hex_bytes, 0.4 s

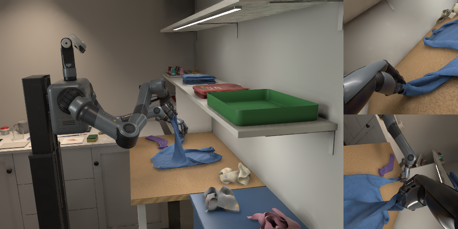R -14 388 1672, 49 87 4, -19 7 98, 0, tips 18 54 120, 25 68 124, 6 64 124, -14 63 121. L 38 585 1983, 26 96 -4, -95 26 18, 0, tips 12 -49 122, 24 -57 126, 6 -66 123, -13 -55 121. Base. Camera 1463, -1 22 98, 100 4 0

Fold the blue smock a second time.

80B84B8227F97F1517FFF8008008008008008008008008008008008007DA7E48998518037EEFFF800800800800800800800800800800800800800800800
